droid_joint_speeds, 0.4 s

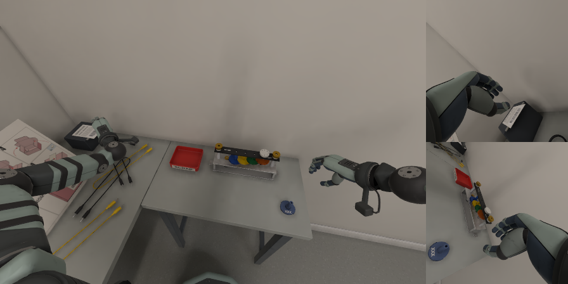R joints 166 50 -4 127 1 -5 -70, 460 -248 995, 17 12 -98, 77 60 21, 30, tips 13 18 105, 18 60 105, 3 61 105, -11 61 102. L joints 86 64 54 81 -31 69 -83, 600 571 942, 50 63 -60, -41 -44 -80, 25, tips 12 -21 105, 18 -58 105, 4 -58 105, -10 -59 102. Torso joints 714. Base. Head 10 47. Camera 132 14 1447, 67 12 -73, 17 -98 0

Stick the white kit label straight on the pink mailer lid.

[0.01, 0.00, -0.01, 0.01, 0.00, 0.00, 0.00, 0.63, 0.000, 0.000, 0.000, 0.000, 0.000, 0.000, 0.000, 0.000, 0.000, 0.000, 0.000, 0.000, -0.19, -0.17, 0.19, -0.39, 0.19, 0.08, 0.27, 0.69, 0.000, 0.000, 0.000, 0.000, 0.000, 0.000, 0.000, 0.000, 0.000, 0.000, 0.000, 0.000, 0.000, 0.000, 0.000, 0.000, 0.00, 0.00]
